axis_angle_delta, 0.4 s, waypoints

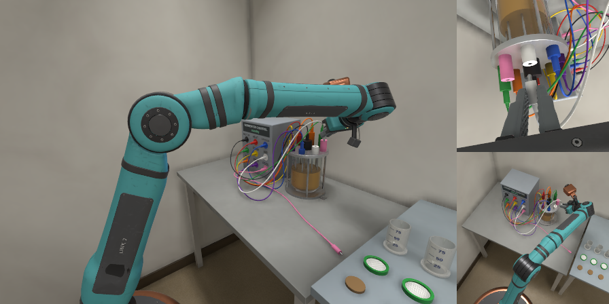R 855 188 1049, 2 82 -57, -100 1 -2, 12. Base. Camera 345 -469 1251, 19 93 -31, 97 -22 -7

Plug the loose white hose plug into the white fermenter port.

position: 0.3 5.1 -1.6; rotation: 0.96 0.19 -0.21 5.2; gripper: 0.0
base: 0.0 0.0 0.0
